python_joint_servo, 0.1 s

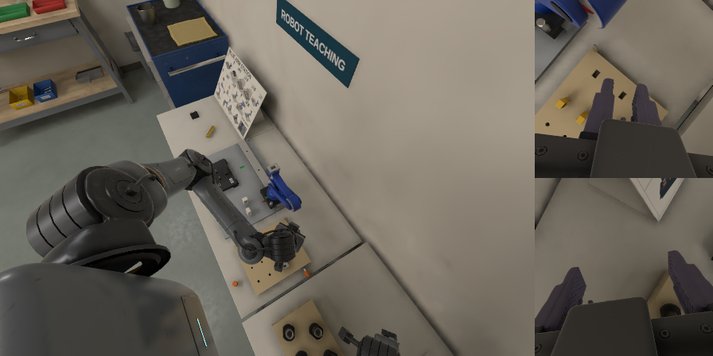R joints 13 40 -56 120 17 -103 90, 396 -228 974, 33 -38 -86, -77 -64 -1, 94. L joints 23 40 -84 115 56 -88 57, 371 191 918, 43 25 -87, 51 -86 0, 24. Torso joints 577. Base. Head 61 61. Camera 191 57 1693, 23 42 -88, 88 -48 0
right.servo_j([0.232, 0.693, -0.976, 2.094, 0.297, -1.791, 1.566])
right.gripper.move(0.094)
left.servo_j([0.393, 0.702, -1.467, 2.010, 0.969, -1.544, 0.998])
left.gripper.move(0.024)
torso.move(0.577)
base.move(0.000, 0.000, 0.000)
head.move(1.069, 1.070)

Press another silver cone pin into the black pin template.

right.servo_j([0.231, 0.693, -0.975, 2.094, 0.298, -1.790, 1.565])
left.servo_j([0.397, 0.683, -1.459, 1.983, 0.973, -1.559, 1.016])
head.move(1.067, 1.070)
